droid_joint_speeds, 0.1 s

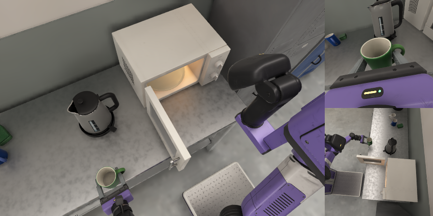R joints 64 -52 -98 53 -125 -54 93, 577 592 118, 91 4 -42, 4 -100 0, 78. Torso joints 608. Camera 367 467 1048, 37 -22 -90, -48 -88 2

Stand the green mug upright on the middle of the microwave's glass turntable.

[-0.77, 0.04, 0.36, 0.69, 0.10, -0.22, -0.04, 0.38, 0.007]
